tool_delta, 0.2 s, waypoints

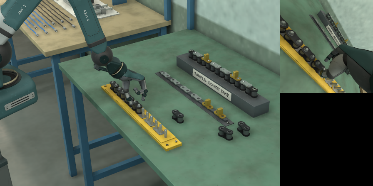R -52 886 1486, 10 98 -17, 86 0 51, 21, tips 15 22 124, 15 72 126, 7 43 74. Base. Camera 950, -2 50 87, 100 5 0

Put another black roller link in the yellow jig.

R478517488500499501501t500499500i500499500m500500501 B500500500
